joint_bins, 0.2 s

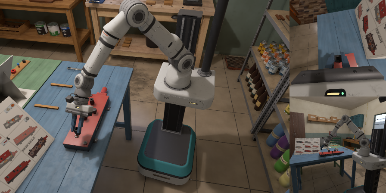R joints 48 37 105 78 30 64, 561 -389 136, 66 1 -75, 1 -100 0, 21. Torso joints 551. Base. Camera 1042 67 898, -70 -19 -68, -27 96 1

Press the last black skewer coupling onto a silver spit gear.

135 123 142 160 117 109 21 128 128 128 128
